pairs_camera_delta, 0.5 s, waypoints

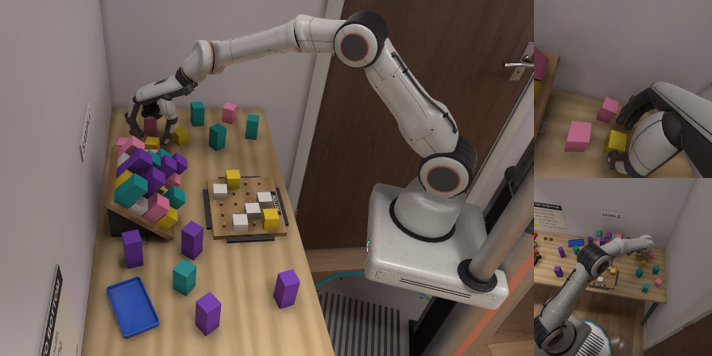R -330 -120 1350, -18 84 52, -97 -23 5, 52, tips 21 30 176, 33 104 178, 9 103 178, -14 58 93, -30 56 84. Base. Camera 892, 12 -74 -66

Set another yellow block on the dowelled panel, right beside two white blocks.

position x=-2 y=+10 z=+9 rotation rx=+0.0 ry=-0.6 rz=-0.4 grip=-3 thumb thumb_x=+0 thumb_y=+2 thumb_z=+0 index index_x=+0 index_y=-2 index_z=+0 middle middle_x=+0 middle_y=-3 middle_z=-1 ring ring_x=+0 ring_y=+0 ring_z=+0 little little_x=+0 little_y=+1 little_z=-1 | base forward=+0 left=+0 turn_left=+0.0
